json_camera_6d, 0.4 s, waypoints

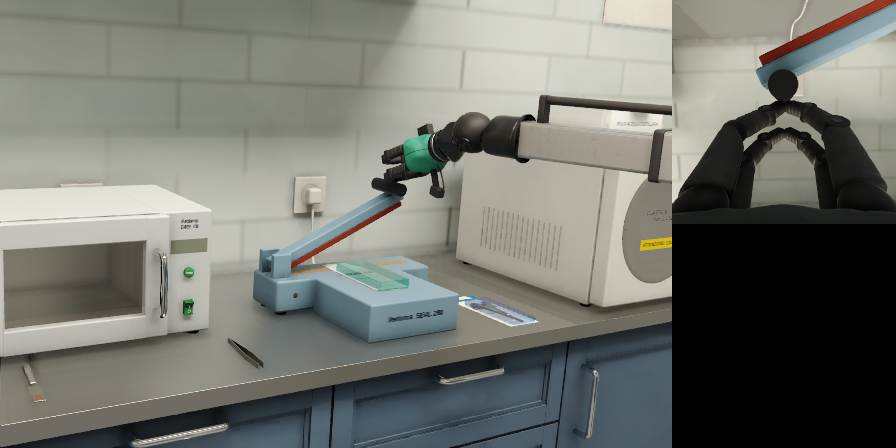R 117 -111 1695, -51 21 83, -84 6 -54, 0, tips 18 -4 147, 18 8 147, -18 6 147, -18 -6 147. Camera 486, 6 -98 -20
{"arm": {"position": [0.117, -0.111, 1.695], "rotation": [0.160, 0.976, -0.145, -0.842, 0.059, -0.536], "gripper": 0.000, "thumb": [0.018, -0.004, 0.147], "index": [0.018, 0.008, 0.147], "middle": [-0.018, 0.006, 0.147], "ring": [-0.018, -0.006, 0.147]}}

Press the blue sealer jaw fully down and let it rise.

{"arm": {"position": [0.133, -0.055, 1.727], "rotation": [0.302, 0.874, -0.382, -0.842, 0.056, -0.537], "gripper": 0.000, "thumb": [0.018, 0.010, 0.139], "index": [0.018, -0.011, 0.136], "middle": [-0.018, -0.016, 0.135], "ring": [-0.018, 0.016, 0.135]}}
